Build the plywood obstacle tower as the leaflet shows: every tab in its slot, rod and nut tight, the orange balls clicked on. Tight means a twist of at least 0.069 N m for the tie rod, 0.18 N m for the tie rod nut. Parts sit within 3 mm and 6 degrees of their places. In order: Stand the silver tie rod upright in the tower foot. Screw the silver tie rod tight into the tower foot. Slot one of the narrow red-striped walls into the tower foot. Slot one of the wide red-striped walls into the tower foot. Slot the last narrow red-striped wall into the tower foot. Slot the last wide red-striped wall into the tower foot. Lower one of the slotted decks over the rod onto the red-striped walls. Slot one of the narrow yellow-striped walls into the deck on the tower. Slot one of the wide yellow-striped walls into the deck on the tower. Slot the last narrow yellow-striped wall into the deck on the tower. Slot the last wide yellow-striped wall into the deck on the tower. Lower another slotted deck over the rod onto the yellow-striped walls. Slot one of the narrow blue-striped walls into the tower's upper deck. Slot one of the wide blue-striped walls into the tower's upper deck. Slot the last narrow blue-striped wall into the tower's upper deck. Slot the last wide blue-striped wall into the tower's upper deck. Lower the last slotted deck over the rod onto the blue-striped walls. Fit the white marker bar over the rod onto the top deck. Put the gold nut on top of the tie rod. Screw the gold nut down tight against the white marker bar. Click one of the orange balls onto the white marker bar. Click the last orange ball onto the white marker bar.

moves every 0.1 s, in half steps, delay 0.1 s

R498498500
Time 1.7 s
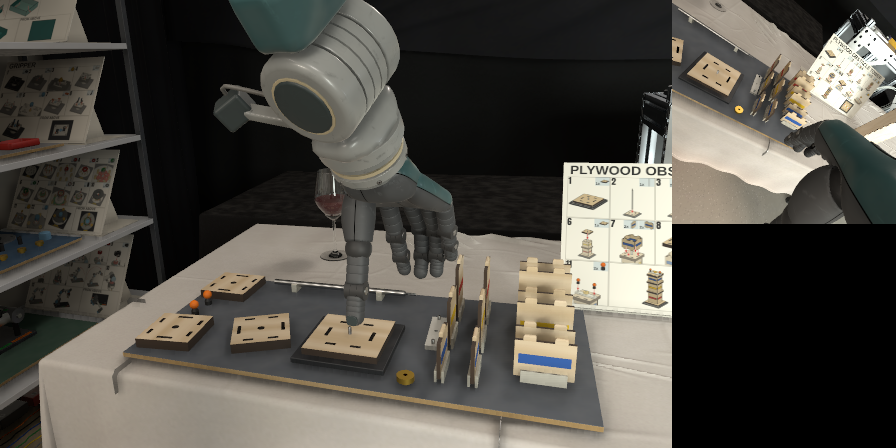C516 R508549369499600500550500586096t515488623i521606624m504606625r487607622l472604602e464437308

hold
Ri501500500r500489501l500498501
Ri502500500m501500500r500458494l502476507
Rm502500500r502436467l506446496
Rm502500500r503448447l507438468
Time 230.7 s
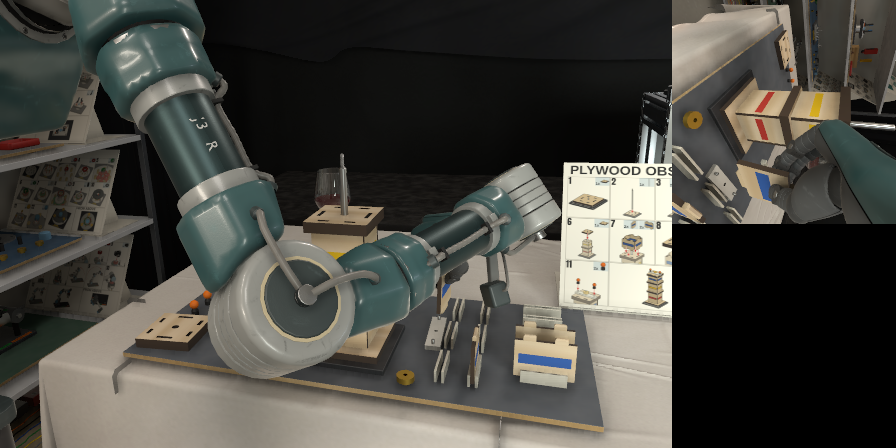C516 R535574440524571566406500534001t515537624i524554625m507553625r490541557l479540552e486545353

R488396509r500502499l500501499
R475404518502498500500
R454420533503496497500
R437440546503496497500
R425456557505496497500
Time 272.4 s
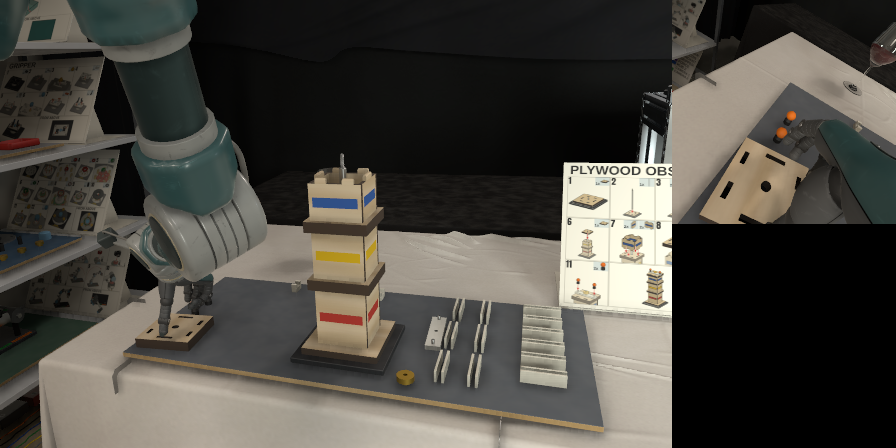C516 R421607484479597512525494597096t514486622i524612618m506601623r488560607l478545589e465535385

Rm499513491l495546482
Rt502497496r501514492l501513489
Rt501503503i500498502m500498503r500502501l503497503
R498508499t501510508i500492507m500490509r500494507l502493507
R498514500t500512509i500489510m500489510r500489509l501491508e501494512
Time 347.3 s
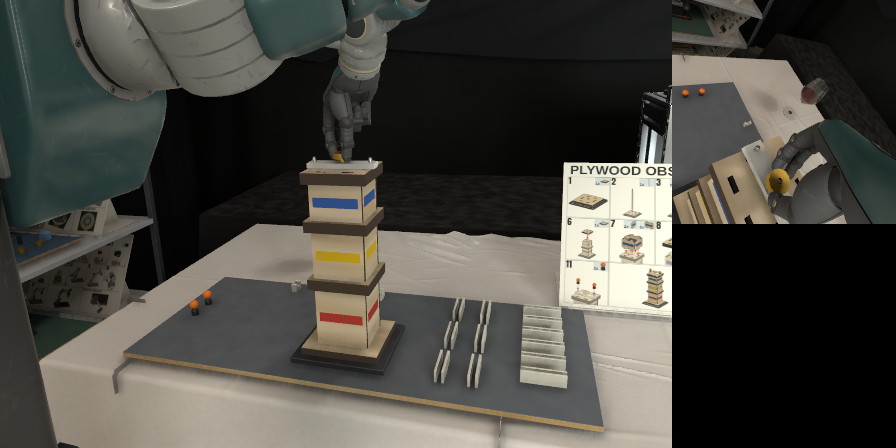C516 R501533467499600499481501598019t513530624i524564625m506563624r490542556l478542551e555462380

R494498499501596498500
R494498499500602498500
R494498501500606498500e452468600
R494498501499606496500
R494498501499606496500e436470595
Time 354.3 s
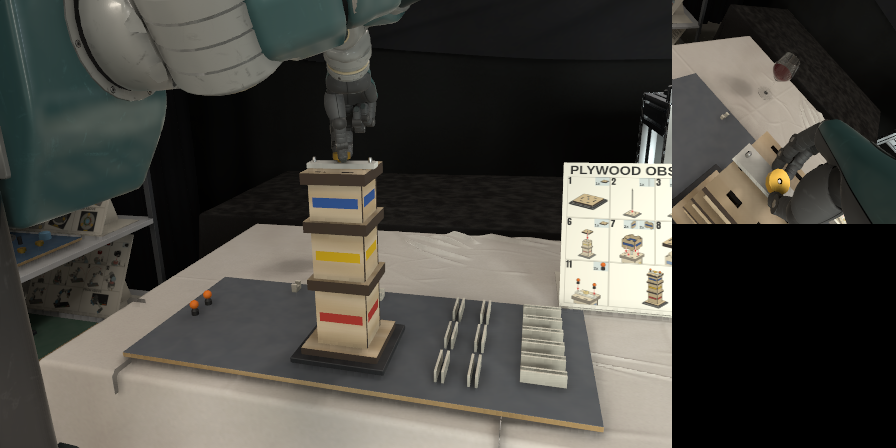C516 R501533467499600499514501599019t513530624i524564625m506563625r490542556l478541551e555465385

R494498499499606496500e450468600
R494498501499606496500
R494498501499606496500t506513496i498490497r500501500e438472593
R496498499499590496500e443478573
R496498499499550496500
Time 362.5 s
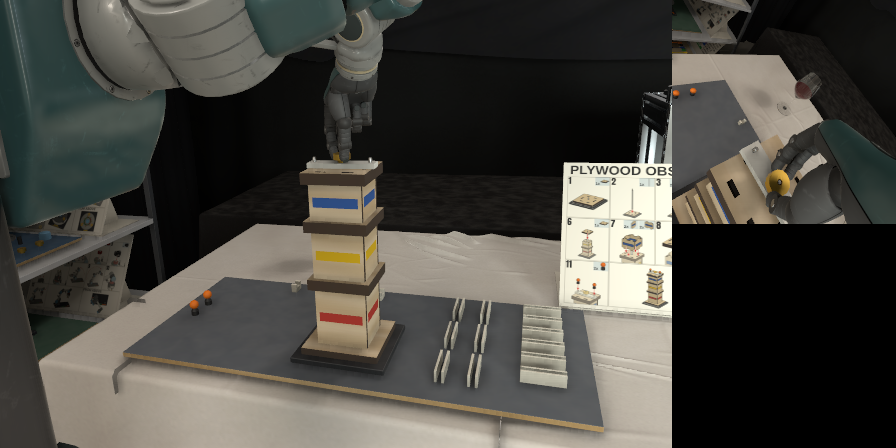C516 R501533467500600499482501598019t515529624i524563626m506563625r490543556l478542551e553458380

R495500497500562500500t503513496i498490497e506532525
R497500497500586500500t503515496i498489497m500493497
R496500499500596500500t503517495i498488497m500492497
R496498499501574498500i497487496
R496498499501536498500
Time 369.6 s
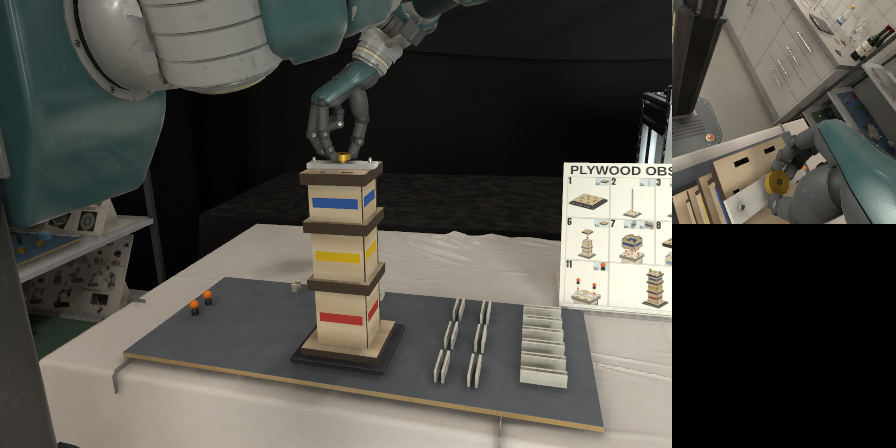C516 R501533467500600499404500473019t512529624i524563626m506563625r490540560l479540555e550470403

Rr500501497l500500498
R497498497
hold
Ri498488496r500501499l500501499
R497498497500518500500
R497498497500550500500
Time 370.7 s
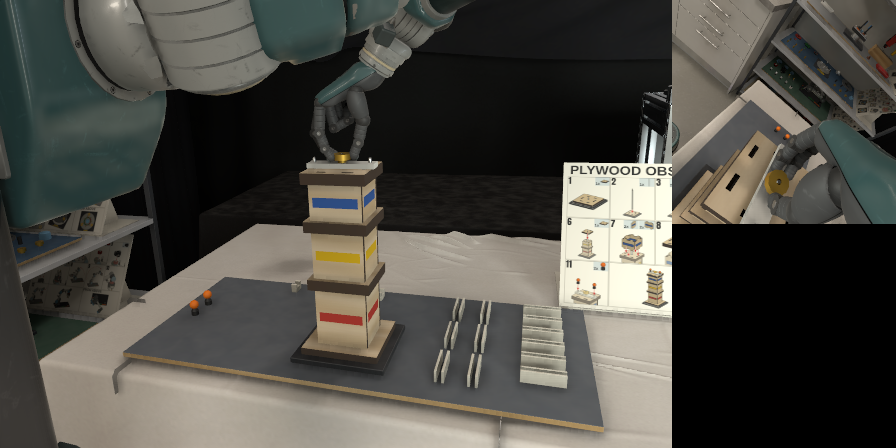C516 R501533467500600500404500529019t513529624i524562626m506563625r490542556l478542551e555469389

hold
hold
R495498495500534500500
R495498495500566500500
R495498495502578500500
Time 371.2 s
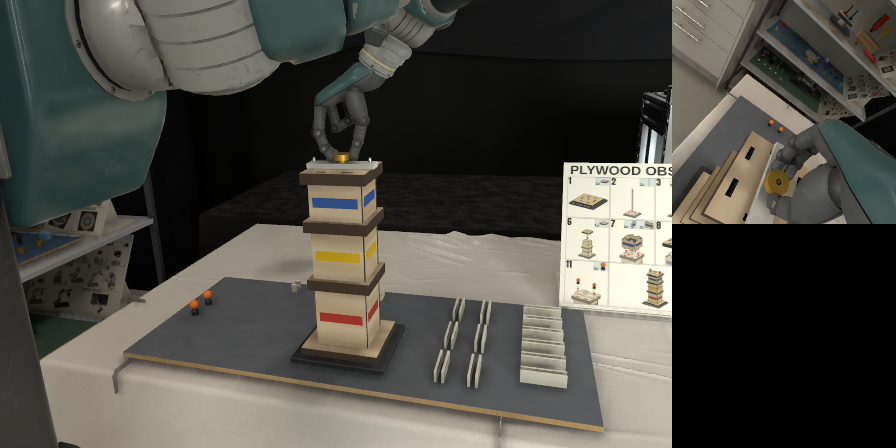C516 R501533467500600499409501541019t514528625i524562626m506562625r490543556l478542551e555468387

R495498497502576500500
R493498497500554500500
R493498497500526500500
hold
hold
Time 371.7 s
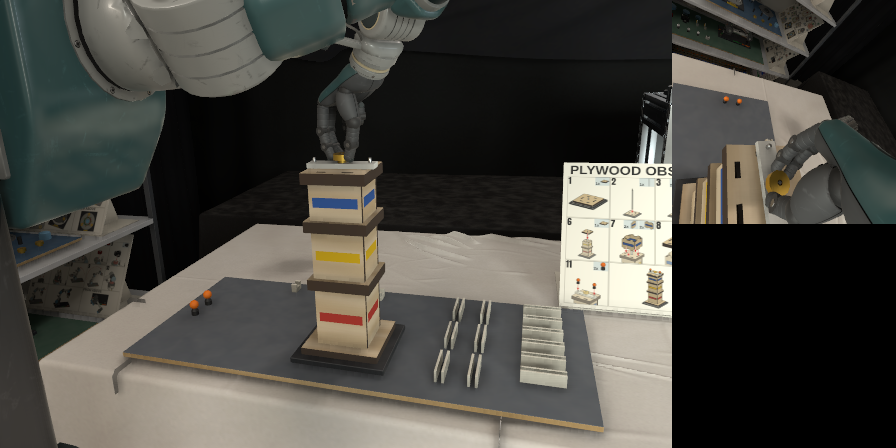C516 R501533467500600499442500581019t517529625i524562626m506563625r490543556l478542551e555462380

R496498499500526500500e501498496
R496498499500552500500t502521494e504508493
R495498497500566498500e508524498
R498500499500572498500e510536508
R498500500502568500500t504520493m500489496
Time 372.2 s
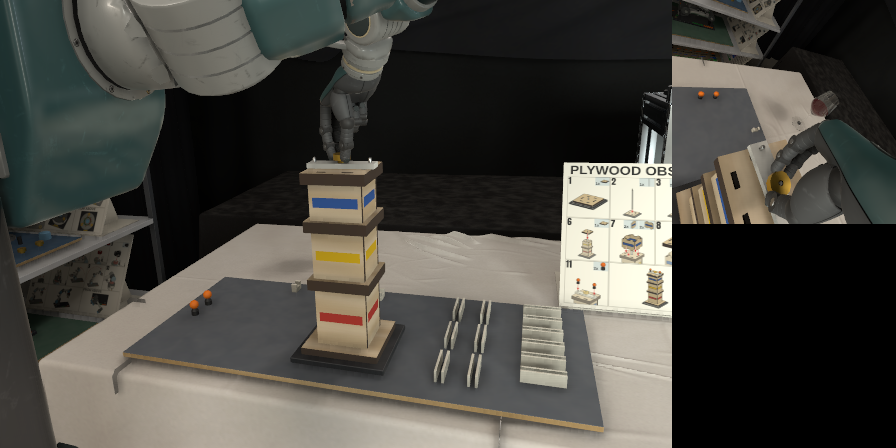C516 R500533467500600499468501595018t515529625i524561625m506565625r490543556l478542551e556464379

R498498500502542500500
hold
hold
hold
hold
hold
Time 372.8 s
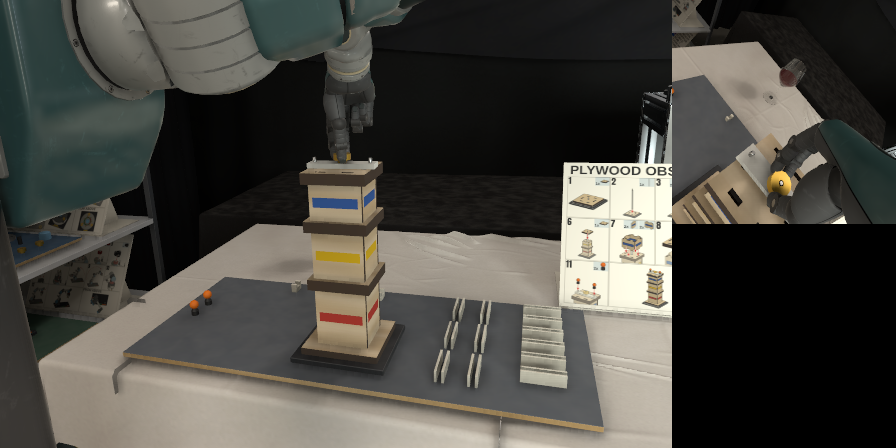C516 R500533467500600500498500600018t514529624i524561625m507565625r490543556l478542551e556466382

R500498498
R501498498
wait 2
R500498498500536500500
R500498498500570500500t506520493i497490497
R498500500500586498500
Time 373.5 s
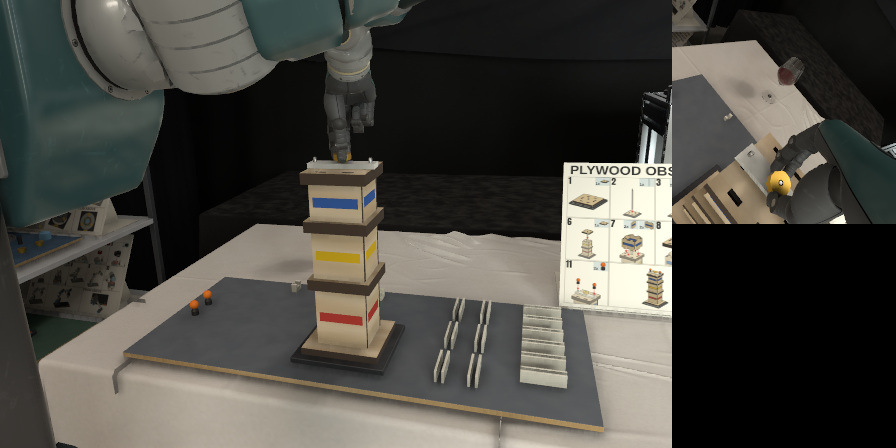C516 R501533467499600500507500600018t514530624i525561625m507565625r490543556l478542551e556466383

R498498500500580498500
R498498499500552498500
hold
Rt509521494i498491497m499488495
R501498496500502500500
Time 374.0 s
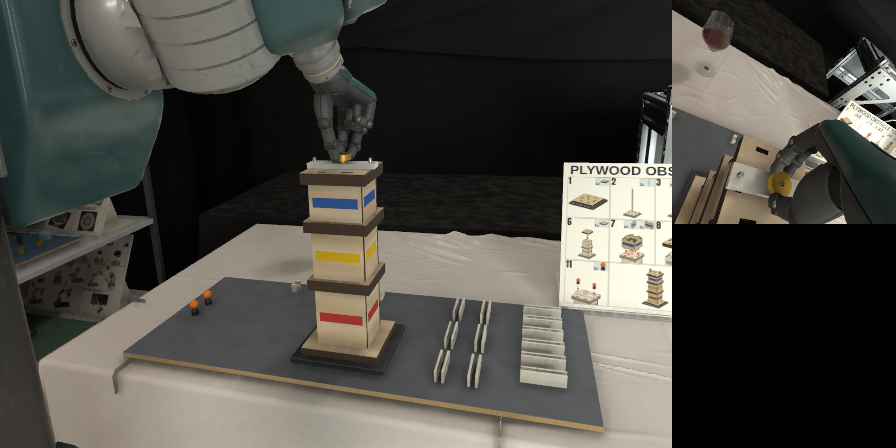C516 R500533467500600500556500583019t512529624i524560626m507565626r490543556l478542551e550462397

hold
hold
R500498498500520500500
R501498498500538500500t510521493e479486534
R500500498500548500500
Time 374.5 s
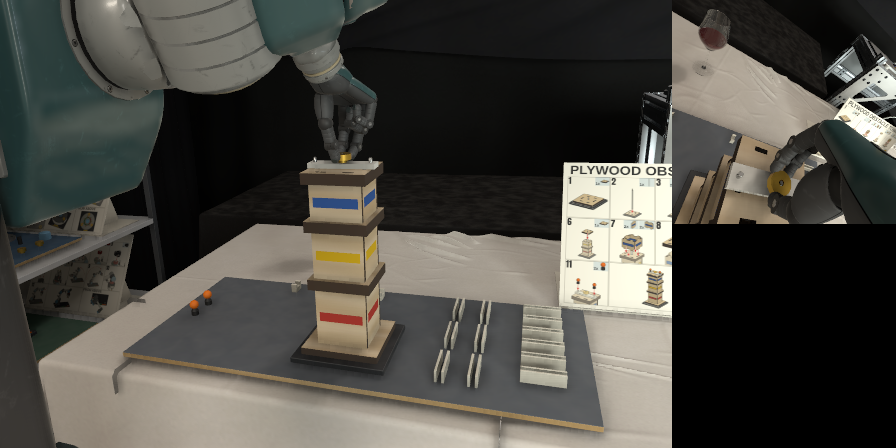C516 R500533467500600500560500580018t513529624i525561626m507565625r490543556l478542551e550462398

R499500496498546499500
R501498496498532499500
hold
Rt503517494i497491497m499487495
Rt498516495
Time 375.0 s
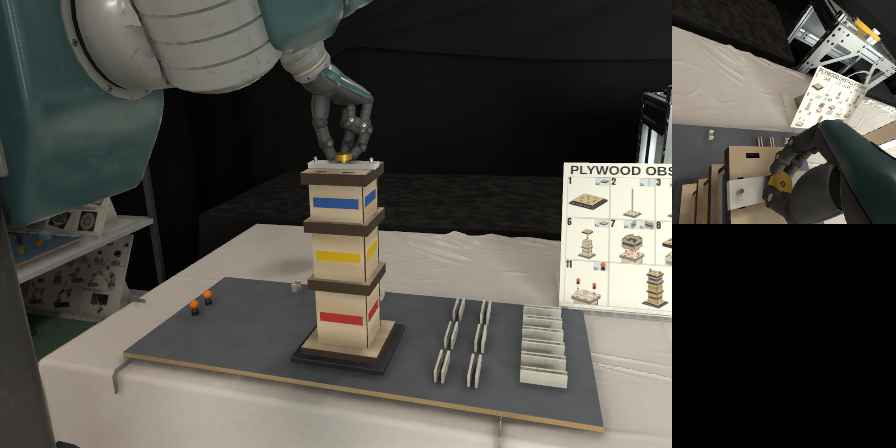C516 R501533468500600500581500558014t522532624i524559625m506565625r490543556l478542551e545460406

hold
hold
Rt497515495i498492497
hold
Rt497512497i498494498m500490496
R497500495t499504499i499498499m500497499
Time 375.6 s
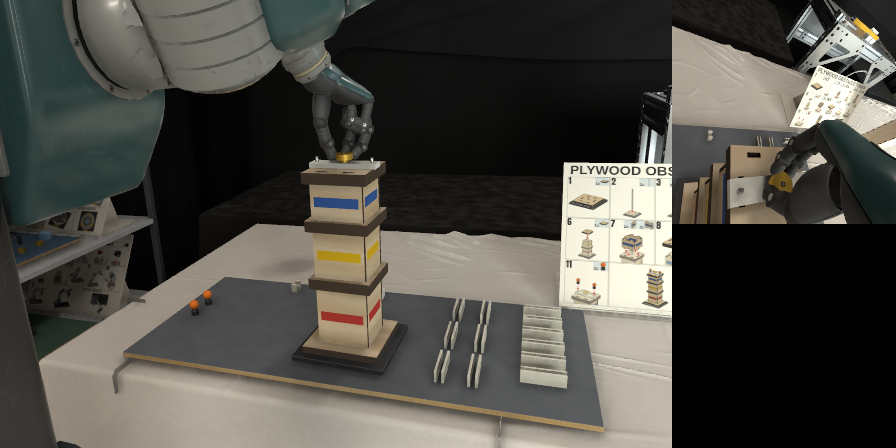C516 R501533468500600500582500558014t521533624i524559625m506564625r490543556l478542551e545460406

Rt500499500i500501500m500501500
Rt500499500i500501500m500501500
Rt500498500i500501500m500501500
Rt500497500i499501500m500501500
Rt499494500i499505499m500505499r500499501l500499501
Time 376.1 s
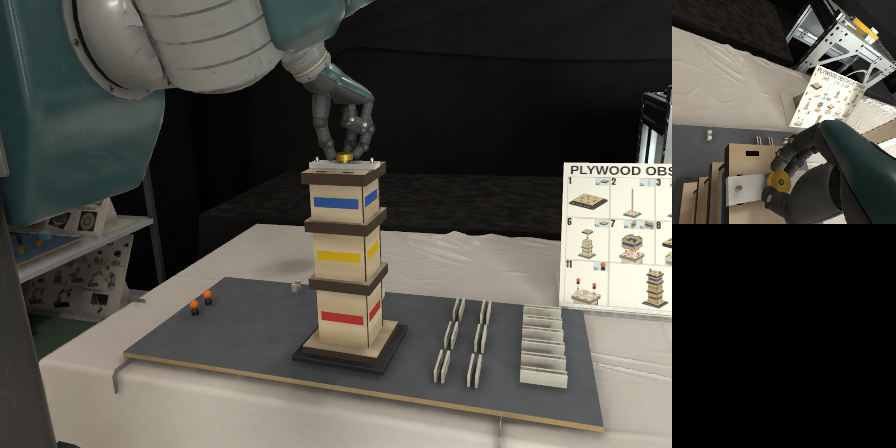C516 R501533467500600500582500558020t522531624i525564626m506567626r490543556l478542551e545459406

Rt496491500i499507498r500497503l500500503
Rt495494500i499507498m500503499r500498506l500499504
Rt495497500r500500505l501498506
Ri500501500r500500503
Rt498500500i500499501r500500502l500499502
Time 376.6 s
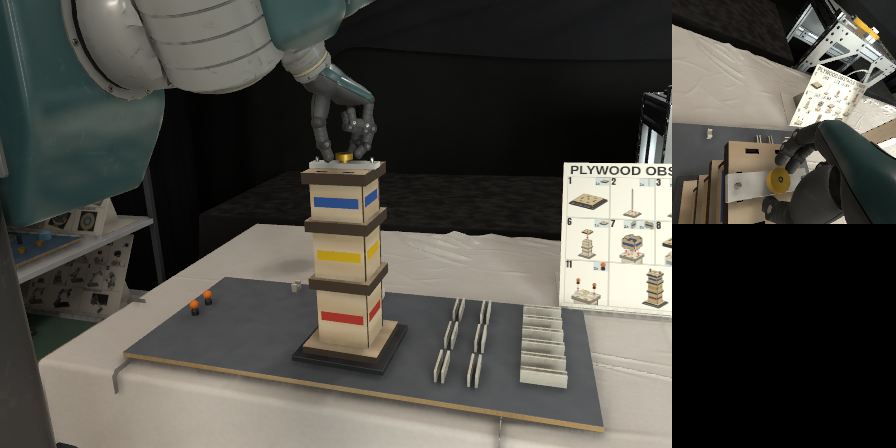C516 R501533467500600500582500558034t517523624i524573624m506571625r490541562l478540556e545460406

Ri500498501r500500502l500500502
Rr500500502
Rr500500502
Rr500500502
R500500500500494500500l501499501
R504500499500482500500
R504500499500450500500e532508445
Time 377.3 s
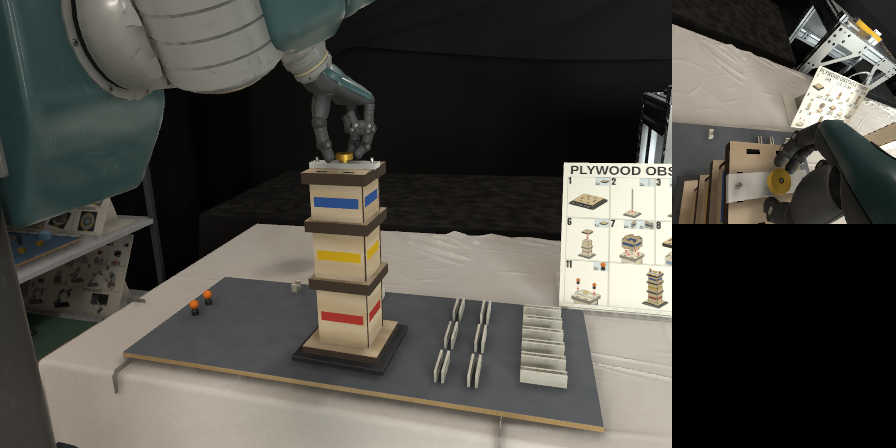C516 R501533467500600500580500561033t515523624i524571625m506571625r490541566l479539560e545460406

R500498498500416500500
R497498497500398502500
R498498499502396501500e543534402
R498498500502402500500
R496498501502410500500
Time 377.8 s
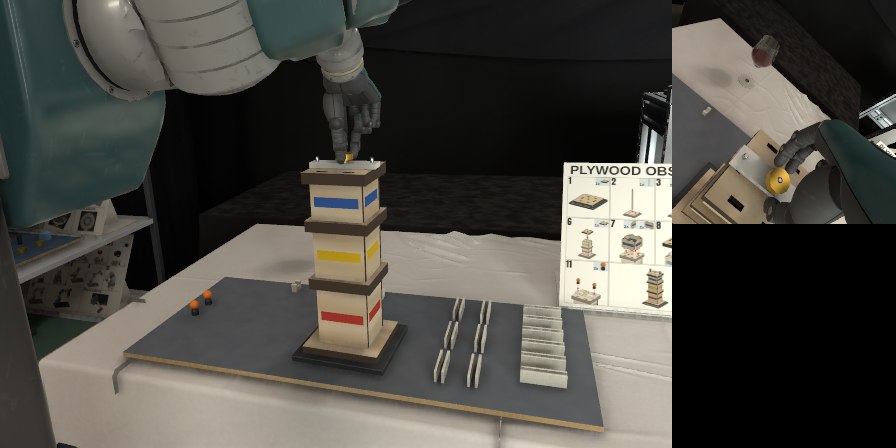C516 R502533467500600499515501599033t515523624i524571625m506571625r490540566l479539560e555465387

R497498503502434501500
R498498500502466501500
hold
R496498499
hold
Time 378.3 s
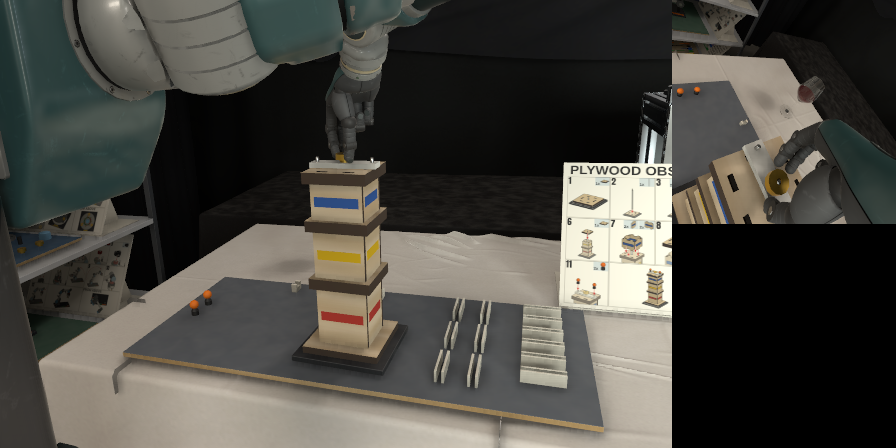C516 R502533467500600500477500597033t515523624i524571625m506571625r490540566l479539560e557469379

Rt500504500i500495500m501496500
hold
R498500499t500504500i500495500
R498500499500502500500t500503500i500495500m500496500
Rt500503500i500495500m500496500
R498500499500504500500t499501500i499500500m500496500
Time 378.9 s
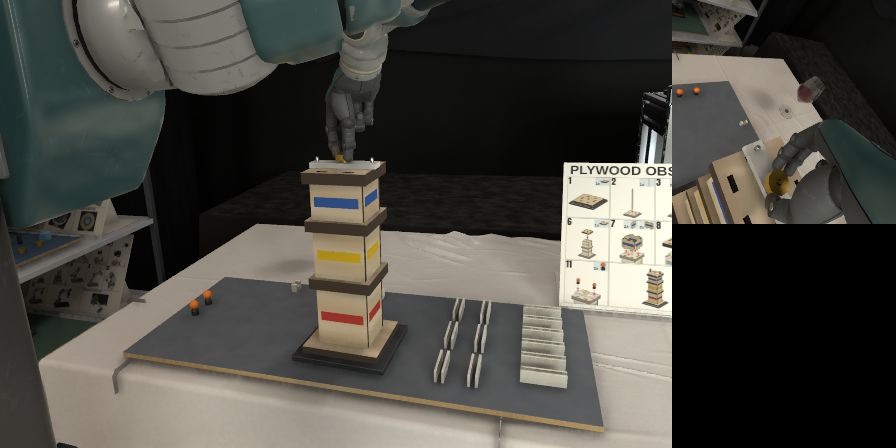C516 R502533468500600500477500597024t516527624i524565625m507567625r490540566l479539560e557469379

R498500499500506500500t499499500i500501499m500496500
R498500499500506500500t500506499i499495499m500499500l500500499
R498500499500506500500t501516496i499490498m499495498r500500498l500500498
Ri499490498r500500497l501500497
Rt502517495i499490497m499494497
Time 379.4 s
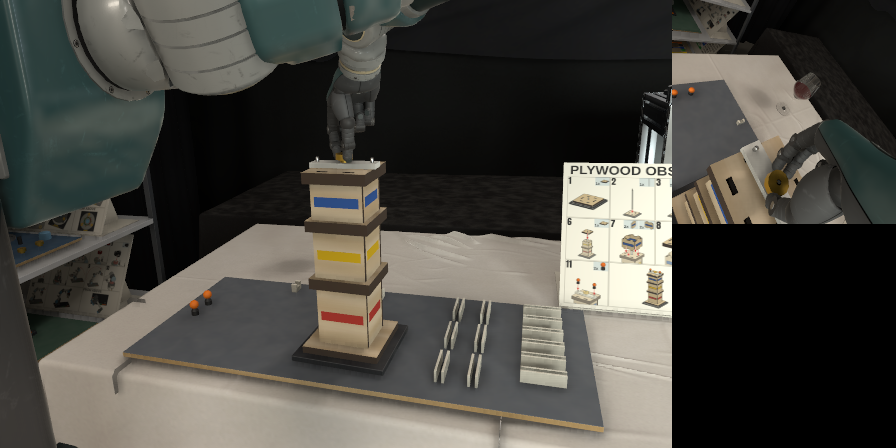C516 R502533468500600500482500598021t515528624i524564626m506564625r490540565l479539559e557469379

Rt502518494i498489496m500494497r500500497l501501497
Rt502518494i498487496m500493497r500500497
R496498499500506500500l500500498
R496498499500520500500m500494498r500500497l500500498e497488505
R496498499500522500500
R498498499500514498500r500501497l500501498
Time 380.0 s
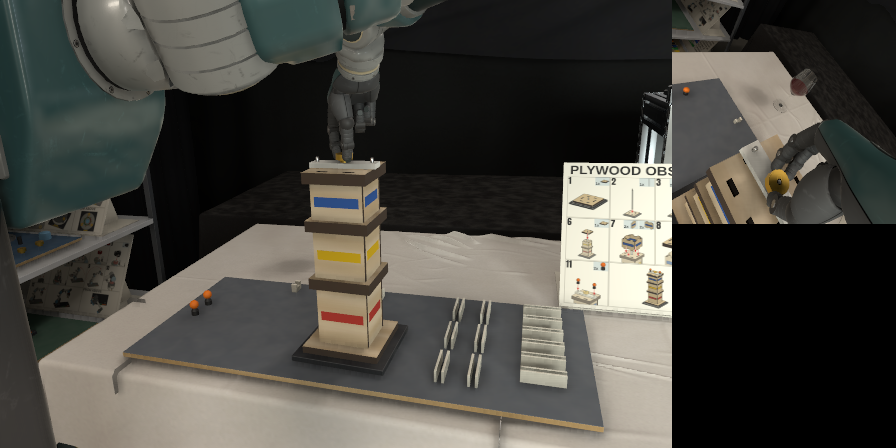C516 R502533467499600500488500599018t514529624i525563625m506562624r490540560l479539555e557468380

Rt505518495m500493498l500501498
hold
Rt506520494r500501498l500501499
R498500499500506500500t506524492i496486495m500491496l500501499
R498500499500520500500t506526490i496484494m500490495
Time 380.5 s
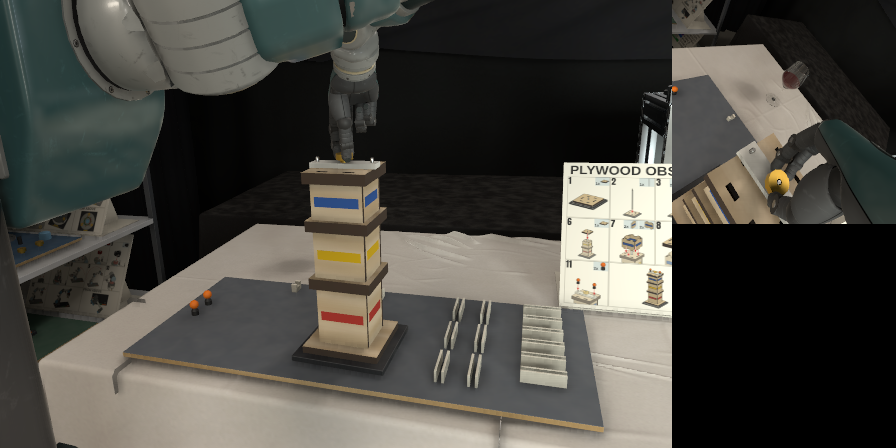C516 R502533467500600500496500600018t514529624i525563626m506562625r490542556l478541552e556467381

R496498499500524500500r499502499
R496498499t506523492i498485495m500493497
Rt507519494i498487496m500494498
Rt508522492i497486495m500493497
Rt508525491i497484495m499492497
Rt508526490i497483494m499491496
hold
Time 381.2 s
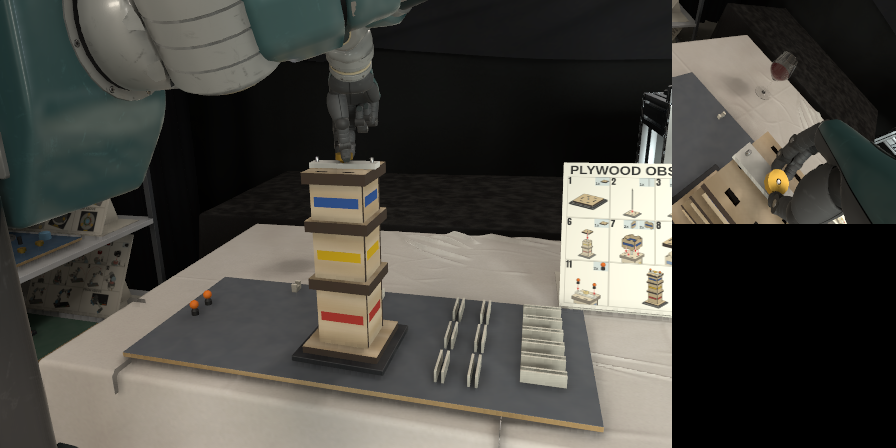C516 R502533467500600500506500600018t513530624i524563626m506562624r490543556l478542551e556466383

R494500499
hold
hold
R494498499500514500500
R493498497500526500500
R494500499500520500500t510526491
